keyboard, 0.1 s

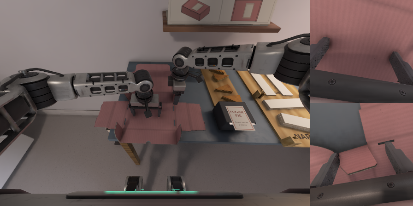R 103 442 383, 1 100 1, -5 1 -100, 82. L -40 474 292, 0 100 0, -100 0 3, 110. Base. Head 0 53. Camera 489, 0 80 60, 100 0 0

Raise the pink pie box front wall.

R> r6 s6 x1
